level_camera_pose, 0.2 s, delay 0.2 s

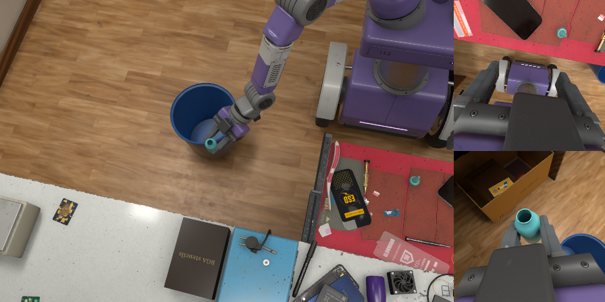R -152 1159 451, -66 64 -39, -61 -16 77, 34. L 464 894 321, 0 100 0, -97 0 24, 94. Camera 1762, -9 93 35, 100 9 0
R462790363434564461439484577034 L616723330500600500403500524094

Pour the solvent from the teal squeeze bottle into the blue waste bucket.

R449804380433567467438475574032
